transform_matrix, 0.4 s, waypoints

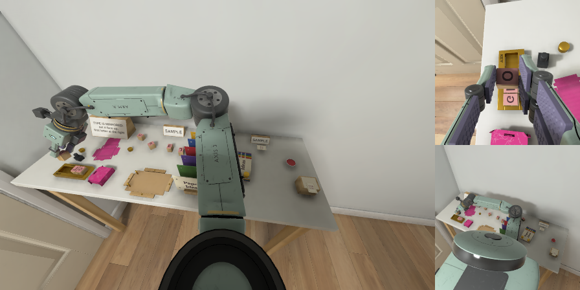R 545 577 131, -8 69 -72, 98 -6 -17, 27. Base. Camera 237 6 504, 70 5 -71, 7 -100 0
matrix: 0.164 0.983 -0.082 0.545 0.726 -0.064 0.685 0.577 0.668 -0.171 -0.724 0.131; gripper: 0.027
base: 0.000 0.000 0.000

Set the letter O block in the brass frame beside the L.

matrix: 0.162 0.983 -0.082 0.541 0.724 -0.062 0.687 0.605 0.670 -0.171 -0.722 0.084; gripper: 0.000
